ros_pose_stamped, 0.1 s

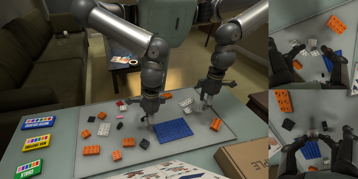R 564 -132 67, -2 -1 -100, -100 -5 2, 26, tips 0 -24 144, 23 85 142, 0 21 146, -23 85 142. L 489 134 78, -2 0 -100, 98 -21 -2, 43, tips 0 31 145, 23 -102 129, 0 -30 147, -23 -99 132. Base. Camera 936 -195 560, -76 1 -65, 4 100 -3
right_pose: {position: {x: 0.5636, y: -0.1320, z: 0.0673}, orientation: {x: 0.725, y: -0.689, z: -0.006, w: 0.009}}
right_gripper: {position: 0.0263}
right_thumb: {thumb_x: 0.0000, thumb_y: -0.0235, thumb_z: 0.1443}
right_index: {index_x: 0.0230, index_y: 0.0854, index_z: 0.1418}
right_middle: {middle_x: 0.0000, middle_y: 0.0205, middle_z: 0.1464}
right_ring: {ring_x: -0.0230, ring_y: 0.0853, ring_z: 0.1423}
left_pose: {position: {x: 0.4892, y: 0.1344, z: 0.0783}, orientation: {x: -0.779, y: -0.627, z: 0.008, w: 0.010}}
left_gripper: {position: 0.0430}
left_thumb: {thumb_x: 0.0000, thumb_y: 0.0311, thumb_z: 0.1446}
left_index: {index_x: 0.0230, index_y: -0.1024, index_z: 0.1293}
left_middle: {middle_x: 0.0000, middle_y: -0.0295, middle_z: 0.1468}
left_ring: {ring_x: -0.0230, ring_y: -0.0989, ring_z: 0.1325}
base: {forward: 0.0000, left: 0.0000, turn_left: 0.000}

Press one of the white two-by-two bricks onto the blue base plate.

right_pose: {position: {x: 0.5800, y: -0.0836, z: 0.0624}, orientation: {x: 0.764, y: -0.645, z: -0.005, w: 0.010}}
right_gripper: {position: 0.0113}
right_thumb: {thumb_x: 0.0000, thumb_y: -0.0137, thumb_z: 0.1409}
right_index: {index_x: 0.0230, index_y: 0.0815, index_z: 0.1437}
right_middle: {middle_x: 0.0000, middle_y: 0.0051, middle_z: 0.1409}
right_ring: {ring_x: -0.0230, ring_y: 0.0892, ring_z: 0.1400}
left_pose: {position: {x: 0.4893, y: 0.1350, z: 0.0781}, orientation: {x: -0.779, y: -0.627, z: 0.008, w: 0.009}}
left_gripper: {position: 0.0438}
left_thumb: {thumb_x: 0.0000, thumb_y: 0.0316, thumb_z: 0.1447}
left_index: {index_x: 0.0230, index_y: -0.1023, index_z: 0.1294}
left_middle: {middle_x: 0.0000, middle_y: -0.0302, middle_z: 0.1467}
left_ring: {ring_x: -0.0230, ring_y: -0.1037, ring_z: 0.1278}
base: {forward: -0.0001, left: 0.0000, turn_left: 0.000}
